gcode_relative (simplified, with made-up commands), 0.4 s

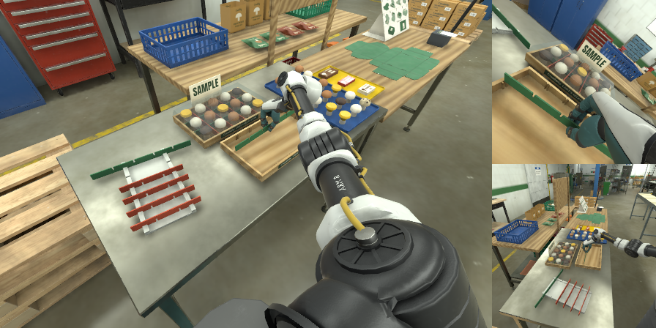R 528 -622 901, 4 5 -100, 100 8 5, 1, tips 15 37 124, 23 53 126, 7 52 125, -10 40 64, -21 39 57. Base. Head -43 46. Camera 62 -61 1471, 49 -47 -73, -68 -73 1

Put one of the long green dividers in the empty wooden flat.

G91 G1 X0.3 Y-0.3 Z-14.9 A2.5 B-1.1 C-0.7 S0.0
